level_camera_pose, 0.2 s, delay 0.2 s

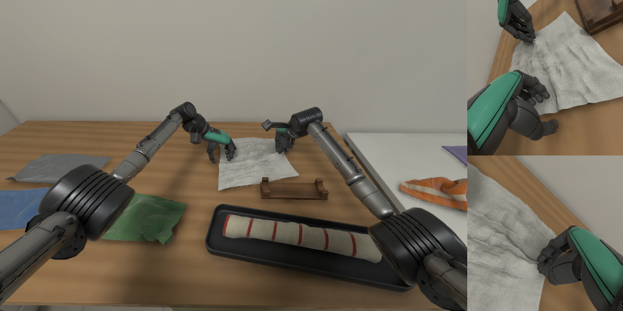R 176 450 553, 1 100 1, -7 -1 100, 0, tips 16 43 123, 21 55 126, 4 53 125, -13 48 122, -27 50 109. L -44 462 519, 1 100 1, -95 1 -30, 39, tips 15 -19 124, 21 -74 125, 4 -74 125, -13 -75 122, -28 -77 109. Base. Head 0 35. Camera 1337, 0 65 76, 100 0 0
R544613388501600501493499600000t500500500i500500500m500500500r500500500l500500500 L489616380501600501405501470039t500500500i500500500m500500500r500500500l500500500 B500500500 E500500

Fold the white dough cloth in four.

R544613388501600501493499600001t502518492i499488495m500494497r500501500l500501500 L489617380501600500405501470015t500487500i500512500m500512500r500512500l500512500
